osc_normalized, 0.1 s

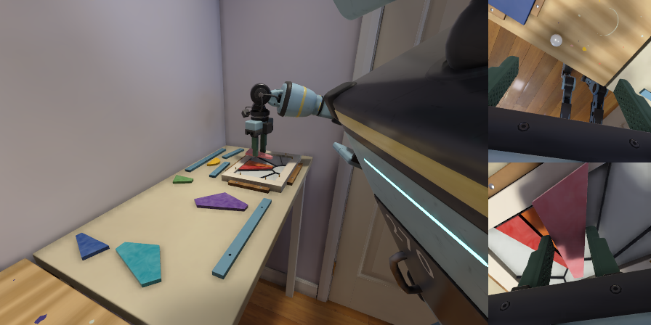R 323 -587 67, 0 0 -100, -57 -82 0, 38. L 523 207 272, 0 0 -100, 0 -100 0, 110. Base. Camera 306 192 336, 9 -92 -37, -100 -9 -1

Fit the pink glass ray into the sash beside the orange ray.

[-0.023, -0.019, -0.031, -0.002, 0.006, -0.029, 0.40, 0.000, 0.000, 0.000, 0.000, 0.000, 0.000, -1.00, 0.000, 0.000, 0.000]
